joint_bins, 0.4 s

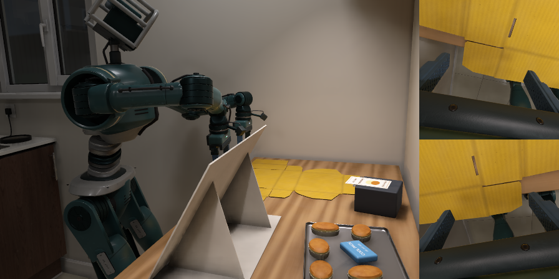R joints 93 7 -104 101 88 -72 102, 371 58 83, 4 8 -100, -14 -99 -8, 110. L joints 37 61 -34 107 72 -101 23, 421 344 81, 0 -5 -100, -17 -98 5, 110. Torso joints 435. Base. Camera 576 -1194 431, -19 96 -20, 98 19 -4

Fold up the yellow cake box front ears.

128 128 129 127 134 123 133 255 128 128 128 128 128 128 128 255 128 128 128 128
